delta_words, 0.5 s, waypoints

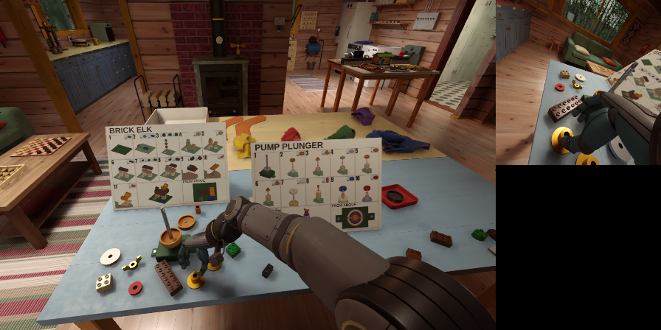R -136 516 305, -14 95 -27, -89 0 46, 35, tips 13 16 104, 20 63 105, 5 63 105. Base. Head -5 34. Camera 1356, 0 56 83, 100 0 0

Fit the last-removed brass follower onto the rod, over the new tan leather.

R down 33t500500500i500500500m500500500 B500500500 E501500
